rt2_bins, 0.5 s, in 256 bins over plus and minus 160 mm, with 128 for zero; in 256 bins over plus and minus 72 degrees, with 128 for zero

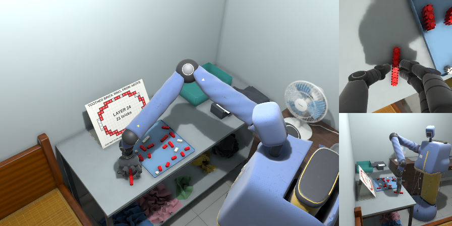R 714 174 808, -1 -3 -100, -70 -71 3, 22, tips 0 -23 177, 15 21 178, -15 21 178. Base. Camera -61 921 2320, 41 -59 -69, -80 -60 3

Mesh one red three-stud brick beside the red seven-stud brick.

0 134 103 145 128 128 110 205 128 124 128 128 131 128 128 131 128 128 128 128
